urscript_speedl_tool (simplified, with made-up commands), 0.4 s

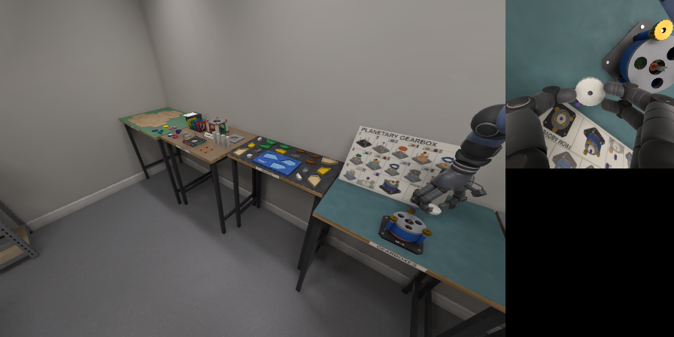R 694 520 495, 0 100 0, -100 0 -1, 40, tips 0 -32 159, 15 31 161, -15 30 160. Base. Camera 614, 0 56 83, 100 1 0

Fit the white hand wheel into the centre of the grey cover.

speedl(in_tool([0.018, 0.051, -0.045, 0.00, -0.02, -1.19]), a=5)
rq_move(213)
set_thumb([0.000, 0.003, -0.001])
set_index([0.000, -0.002, -0.003])
set_middle([0.000, -0.002, 0.001])
set_base([0.000, 0.000, 0.000])
